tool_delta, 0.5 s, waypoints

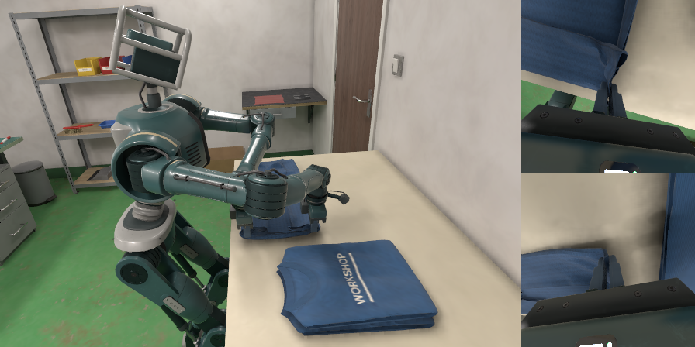R 139 627 858, -1 98 18, 4 18 -98, 7. L -78 626 845, 1 98 19, 3 19 -98, 5. Base. Camera 1467, -2 44 90, 100 6 0

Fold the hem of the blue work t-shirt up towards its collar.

R500466436492500500499 L501465437492500500502 B501501500
